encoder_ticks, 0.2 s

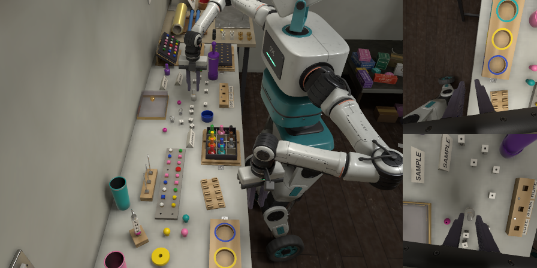R joints 106 65 -124 116 -93 69 -26, 390 -316 73, 0 0 -100, -97 25 0, 30. L joints 116 98 -120 127 -95 89 -57, 299 419 123, 0 0 -100, 100 5 0, 25. Torso joints 385. Base. Camera 578 1018 1029, -12 -72 -69, -99 17 0
3251,2789,635,3368,993,2837,1751,30,3370,3166,685,3493,965,3063,1396,25,385,0,0,2048

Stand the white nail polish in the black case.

3231,2784,631,3361,978,2819,1756,30,3370,3166,685,3493,965,3063,1396,25,385,0,0,2048
